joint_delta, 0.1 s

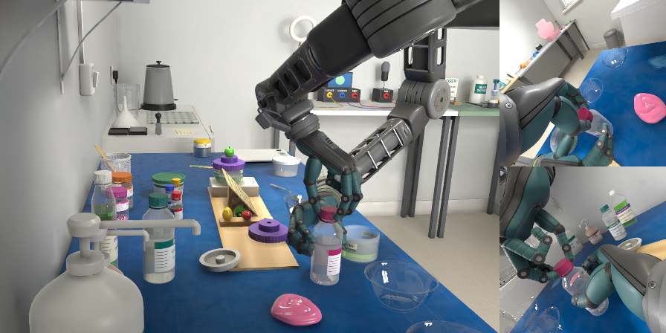R joints -17 13 -30 86 113 -28 -43, 313 56 75, -10 94 -31, 99 12 4, 44, tips 15 16 124, 22 75 126, 5 75 125, -12 72 121. L joints 66 16 -107 91 93 -93 -134, 314 61 135, 1 0 -100, 84 -54 0, 23, tips 15 -31 124, 25 -67 125, 7 -70 125, -10 -43 56. Torso joints 494. Base. Camera 584 889 433, -15 -96 -25, -99 14 3

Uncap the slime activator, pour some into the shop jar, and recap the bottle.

R496493506494501502488485t496534490i499481495m499489497r500495499 L500502502500501502503481t514459478i495522492m498522491r500501501 B500500500
